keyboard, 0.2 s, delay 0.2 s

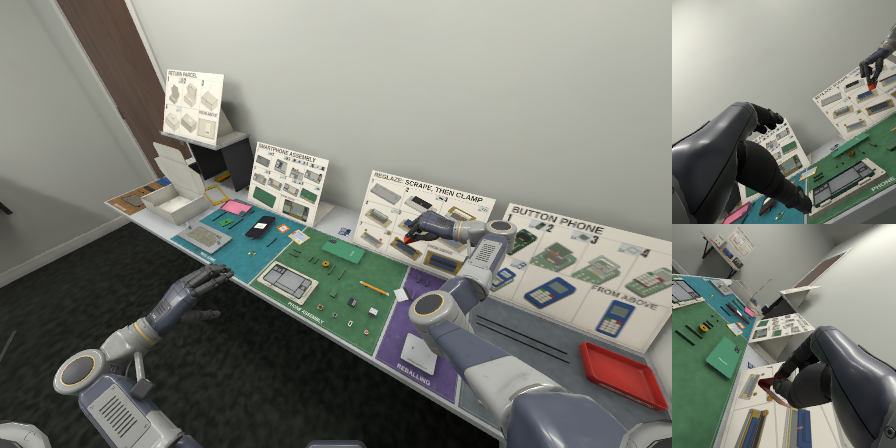R 237 498 532, -42 79 44, -75 -58 33, 0, tips 14 40 124, 17 49 125, 6 45 63, -10 42 56, -22 41 51. L -283 487 310, 50 57 65, -35 82 -45, 96, tips 15 12 123, 21 -106 124, 4 -106 125, -13 -107 122, -28 -104 102. Base. Head 0 40. Camera 664, 0 65 76, 100 0 0

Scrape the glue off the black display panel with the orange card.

B 7 30 -0.9
